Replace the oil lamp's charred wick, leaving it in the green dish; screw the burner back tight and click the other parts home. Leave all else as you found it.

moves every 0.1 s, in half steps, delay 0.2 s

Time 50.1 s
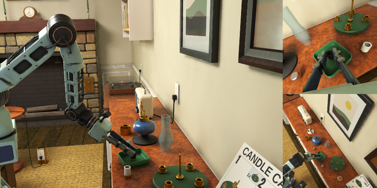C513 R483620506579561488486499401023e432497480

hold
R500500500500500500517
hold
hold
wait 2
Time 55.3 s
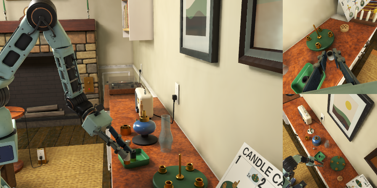C513 R480604477569560460449500414023e414479474

R535432577500466500500
R538440587501462498500
R536450591501460498500
R535456599501456498500
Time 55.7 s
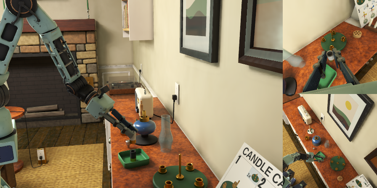C513 R487588492576560476470500405023e400471477

R530462603500456500500
R526468604500456500500
R520474608503456499500
R514478610503458499500
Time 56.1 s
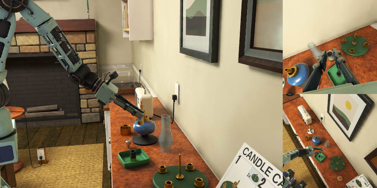C513 R494579514580560502502500400023e395469478

R512482611501460498500
R506490613501462498500
R501500610503466499500
R497512595503474499500
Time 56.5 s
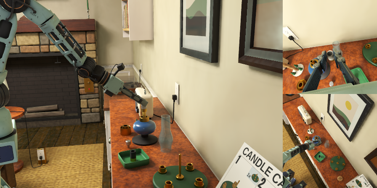C513 R497574538576559526532500405023e399470478

R497524575500482500500
R498530543500488500500
R498532514
R499520502
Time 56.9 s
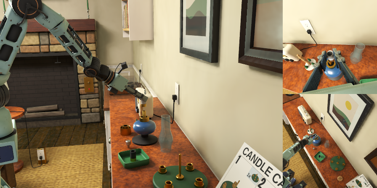C513 R496578557570559539549500413023e408475480

hold
hold
hold
hold
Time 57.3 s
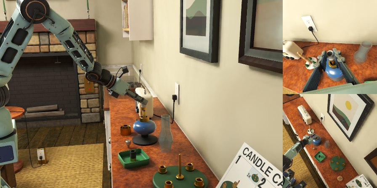C513 R496581558570559541549501413023e411477479

R501500498
R501502498
R502506501
R502510501
R500510500
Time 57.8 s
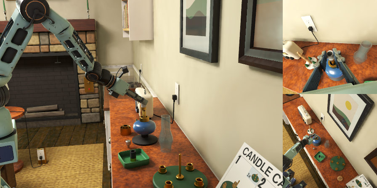C513 R496581557570559541549501413023e411477479

R498510499
R500510500
R500510500
hold
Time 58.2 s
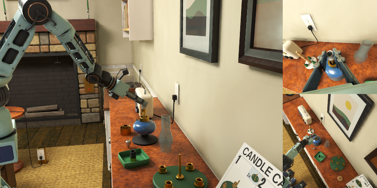C513 R496583557570559541549501413023e414479478

hold
hold
R498516499
R498532499
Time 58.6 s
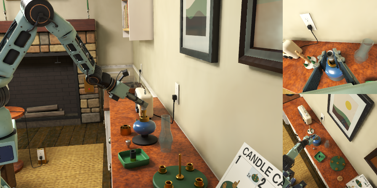C513 R497585557570559541549501413023e414479478

R501544498
R501544498
R499534497
R499520497
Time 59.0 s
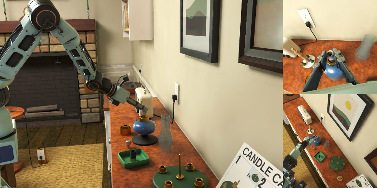C513 R497592558570558541550501413023e421485477

R498510499
hold
hold
R500500500500500500500
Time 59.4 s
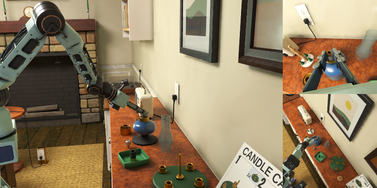C513 R497595558570558541549501413023e423487477

hold
hold
hold
R500500500500500500517
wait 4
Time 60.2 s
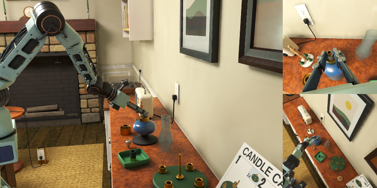C513 R497595558570559541549501413040e423487478

hold
R498494499
R492482494
R483470494491490496500
R474462504470464489500
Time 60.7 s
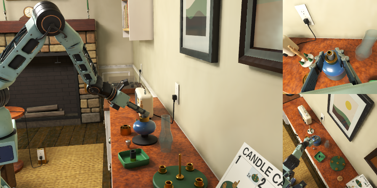C513 R496594557570559541549501413040e421485477

R466464518453438483539
R461480533441418485500
R461502544438408487500
R464524550438404492500
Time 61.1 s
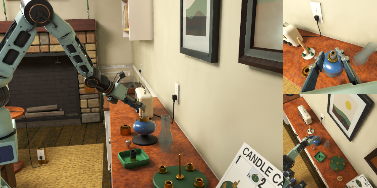C513 R490587559561563548574475438042e410477480

R469536545439402494500
R473538541438400492500e539530544
R475536535441400491500
R475536535442402493500
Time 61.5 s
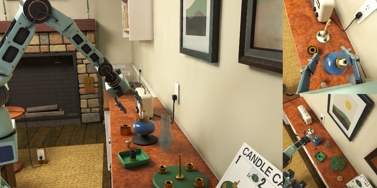C513 R482592570529583547588458521079e414480489

R474544539443402496500
R474560539446406502500
R476566533453418507500
R484556521466442507500
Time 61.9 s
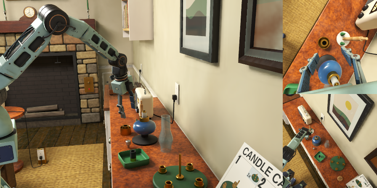C513 R477601577506598521542479588079e425494505

R491534511480466504500
R495514502
hold
hold
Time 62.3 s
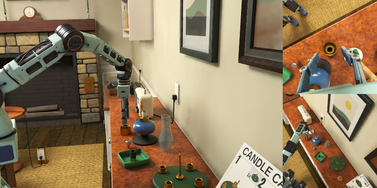C513 R474611581497600499505501600079e429505516

hold
R502500501500500500500
R500504500
R500514500
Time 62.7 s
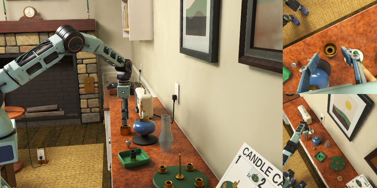C513 R474611581498600499505501600079e429505516

R499526502
R499542502e512522503
R500550500
R500544500
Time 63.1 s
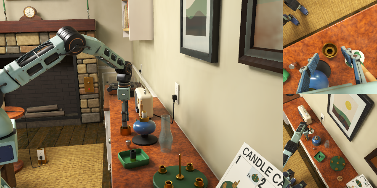C513 R473617582498600499505501600079e431508516

R500534500
R500524500
R500516500
hold
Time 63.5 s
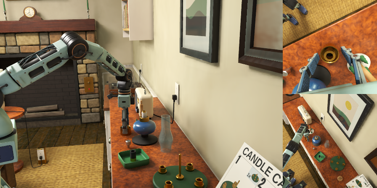C513 R474625581498600499505501600079e432512518

hold
R500500500500500500467
hold
hold
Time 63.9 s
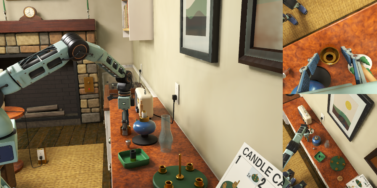C513 R474626581498600499505501600078e433512518

hold
hold
hold
R500498500
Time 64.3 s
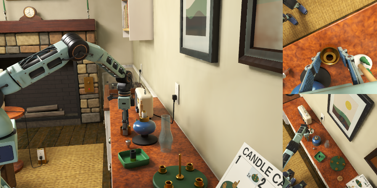C513 R474626581498600499505501600058e433513518

R500490500
R500480500
R498462499
R498446499
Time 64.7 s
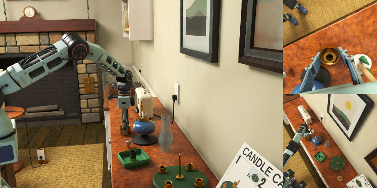C513 R474624582498600499505501600058e432511517

R500448500
R500464500
R500484500
R500494500
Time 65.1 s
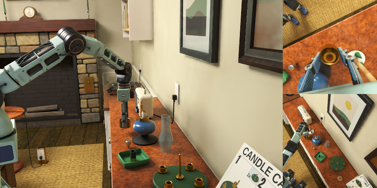C513 R473614581498600499505501600058e430506516

hold
hold
R503488499500484500500
R503474497500462500500
R510458492502434501500e510496474
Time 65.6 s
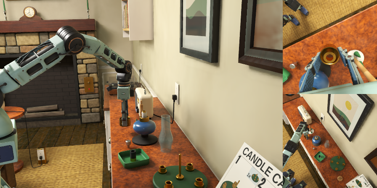C513 R473613581498600499503501600058e430506516

R517452486502408501500e516498465
R521452483502394501500e517502466
R521456483500388500500
R522462481500386500500
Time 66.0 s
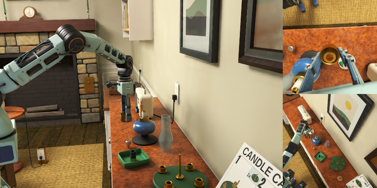C513 R476604579498600500448499586058e432505509

R522466481499386502500
R522470481499386502500
R523470482500386500500e518516475
R522470481502386501500
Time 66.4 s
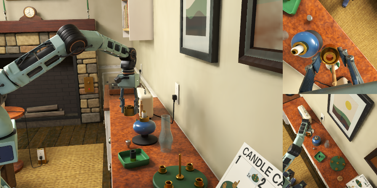C513 R481596575498600500401498516058e435506504

R522472479502386501500
R522474479500388500500
R523474478500388500500
R524474476501388503500e512518483
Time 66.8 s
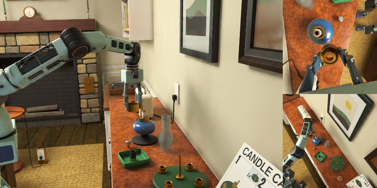C513 R486589571498600500424498435058e438509499

R528474473502390501500e513518482
R528478471500392500500e512516483
R527480468500396500500
R530492467500404500500
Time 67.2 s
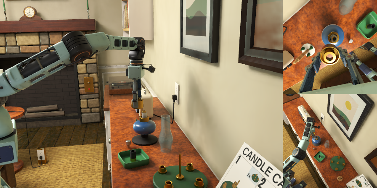C513 R492584565498600500498500400058e441513495

R527506468500418500500
R518526480500442500500
R506542492500466500500
R498542499
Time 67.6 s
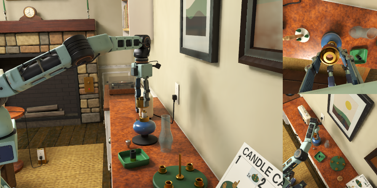C513 R499584558498600500564501423058e443516492

R497532501500496500500
R498518499
hold
hold
